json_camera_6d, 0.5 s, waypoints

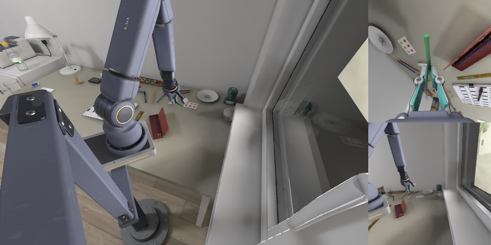R -56 -122 839, 4 34 94, -70 68 -21, 7. Camera 659, 0 -71 -71
{"arm": {"position": [-0.056, -0.122, 0.839], "rotation": [0.709, 0.653, -0.267, -0.704, 0.678, -0.211], "gripper": 0.007}}

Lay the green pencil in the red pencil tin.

{"arm": {"position": [-0.166, -0.026, 0.842], "rotation": [0.274, 0.801, -0.532, -0.960, 0.197, -0.197], "gripper": 0.000}}
